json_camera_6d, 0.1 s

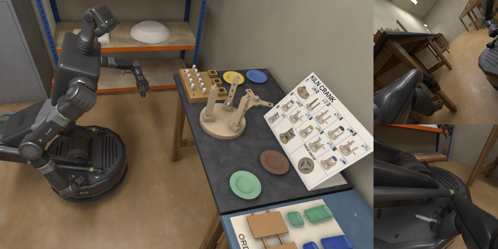R -650 329 1522, -49 33 81, 59 -56 58, 0, tips 16 36 123, 16 57 125, 7 44 66, -10 40 58, -21 40 53. L -319 -211 1824, 11 92 37, -44 -29 85, 21, tips 15 -29 125, 23 -65 125, 6 -65 125, -10 -40 66, -21 -39 59. Base. Camera 1669, 11 -68 -73
{"right": {"position": [-0.650, 0.329, 1.522], "rotation": [-0.639, -0.765, -0.081, 0.591, -0.556, 0.584], "gripper": 0.000, "thumb": [0.016, 0.036, 0.123], "index": [0.016, 0.057, 0.125], "middle": [0.007, 0.044, 0.066], "ring": [-0.010, 0.040, 0.058], "little": [-0.021, 0.040, 0.053]}, "left": {"position": [-0.319, -0.211, 1.824], "rotation": [-0.893, 0.254, -0.371, -0.436, -0.286, 0.853], "gripper": 0.021, "thumb": [0.015, -0.029, 0.125], "index": [0.023, -0.065, 0.125], "middle": [0.006, -0.065, 0.125], "ring": [-0.010, -0.040, 0.066], "little": [-0.021, -0.039, 0.059]}, "base": [0.000, 0.000, 0.000]}

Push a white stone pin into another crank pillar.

{"right": {"position": [-0.650, 0.329, 1.523], "rotation": [-0.639, -0.765, -0.081, 0.591, -0.556, 0.585], "gripper": 0.000, "thumb": [0.016, 0.044, 0.121], "index": [0.017, 0.048, 0.122], "middle": [0.007, 0.044, 0.063], "ring": [-0.010, 0.041, 0.057], "little": [-0.021, 0.041, 0.051]}, "left": {"position": [-0.319, -0.211, 1.824], "rotation": [-0.893, 0.253, -0.372, -0.437, -0.287, 0.853], "gripper": 0.021, "thumb": [0.015, -0.029, 0.125], "index": [0.023, -0.065, 0.125], "middle": [0.006, -0.065, 0.126], "ring": [-0.010, -0.039, 0.066], "little": [-0.021, -0.039, 0.059]}, "base": [0.000, 0.000, 0.000]}
